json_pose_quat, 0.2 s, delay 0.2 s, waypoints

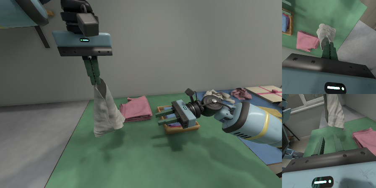R 479 -111 197, -2 97 -23, 100 2 -1, 30. L 492 102 377, -1 5 -100, -24 97 5, 2. Base. Head -6 34. Camera 223 -9 502, 82 -8 -56, -10 -100 0
{"right": {"position": [0.479, -0.111, 0.197], "rotation": [0.447, -0.549, -0.558, -0.433], "gripper": 0.030}, "left": {"position": [0.492, 0.102, 0.377], "rotation": [0.004, 0.119, -0.993, -0.027], "gripper": 0.002}, "base": [0.000, 0.000, 0.000], "head": [-0.098, 0.599]}

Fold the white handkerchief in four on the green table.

{"right": {"position": [0.479, -0.110, 0.198]}, "left": {"position": [0.491, 0.101, 0.378], "rotation": [-0.023, 0.160, -0.986, -0.029], "gripper": 0.000}}
